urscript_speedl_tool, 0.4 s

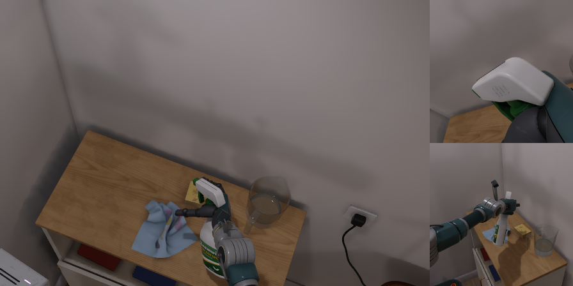R 53 1341 566, -78 45 44, 56 18 81, 96, tips 15 -12 123, 23 106 124, 6 106 125, -10 38 71, -20 36 72. Camera 1598, 7 88 48, 100 -8 0

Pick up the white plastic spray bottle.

speedl(in_tool([-0.133, 0.103, -0.169, -0.35, -0.25, 0.23]), a=5)
rq_move(0)
set_thumb([0.000, 0.000, 0.000])
set_index([0.000, 0.000, 0.000])
set_middle([0.000, 0.000, 0.000])
set_ring([0.000, 0.000, 0.000])
set_little([-0.004, -0.001, 0.002])
